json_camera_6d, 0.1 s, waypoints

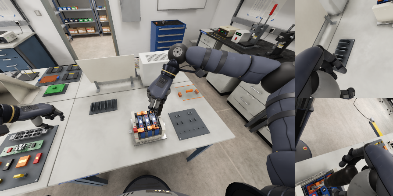R 53 35 467, -1 67 74, -65 55 -52, 44, tips 15 17 124, 24 77 126, 6 76 125, -10 40 66, -21 39 60. L -418 113 479, 0 67 74, -53 63 -57, 19, tips 15 -23 125, 16 -70 125, 6 -43 74, -10 -40 66, -21 -39 59. Base. Camera 674, 0 -67 -74
{"right": {"position": [0.053, 0.035, 0.467], "rotation": [0.757, 0.488, -0.434, -0.653, 0.555, -0.516], "gripper": 0.044, "thumb": [0.015, 0.017, 0.124], "index": [0.024, 0.077, 0.126], "middle": [0.006, 0.076, 0.125], "ring": [-0.010, 0.040, 0.066], "little": [-0.021, 0.039, 0.060]}, "left": {"position": [-0.418, 0.113, 0.479], "rotation": [0.848, 0.394, -0.355, -0.530, 0.629, -0.568], "gripper": 0.019, "thumb": [0.015, -0.023, 0.125], "index": [0.016, -0.070, 0.125], "middle": [0.006, -0.043, 0.074], "ring": [-0.010, -0.040, 0.066], "little": [-0.021, -0.039, 0.059]}, "base": [0.000, 0.000, 0.000]}

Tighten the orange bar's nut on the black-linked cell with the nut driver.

{"right": {"position": [0.052, 0.036, 0.467], "rotation": [0.922, 0.290, -0.256, -0.387, 0.682, -0.621], "gripper": 0.045, "thumb": [0.015, 0.017, 0.124], "index": [0.023, 0.077, 0.125], "middle": [0.006, 0.076, 0.125], "ring": [-0.010, 0.040, 0.066], "little": [-0.021, 0.039, 0.060]}, "left": {"position": [-0.418, 0.114, 0.480], "rotation": [0.844, 0.394, -0.363, -0.536, 0.626, -0.567], "gripper": 0.019, "thumb": [0.016, -0.023, 0.125], "index": [0.015, -0.070, 0.125], "middle": [0.006, -0.044, 0.074], "ring": [-0.010, -0.040, 0.066], "little": [-0.021, -0.039, 0.059]}, "base": [0.000, 0.000, 0.000]}
